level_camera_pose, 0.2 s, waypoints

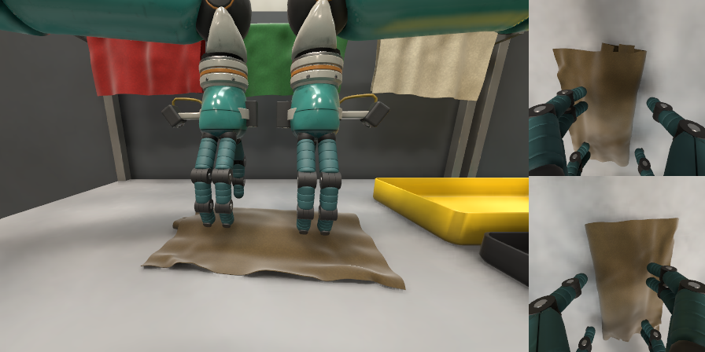R 61 93 241, -1 100 -2, -11 -2 -99, 83, tips 0 -51 145, 12 50 147, -12 50 147. L -50 92 256, 1 100 -2, 11 2 99, 84, tips 0 51 145, 12 -50 147, -12 -50 147. Base. Head 0 13. Camera 133, 0 22 98, 100 0 0
R515523310499600498489498401083t500500500i500500500m500500500 L488523314501600498511502599084t500500500i500500500m500500500 B500500500 E500500

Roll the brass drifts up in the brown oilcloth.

R515529311499600498489498401084 L488528314501600498511502599084 E500501
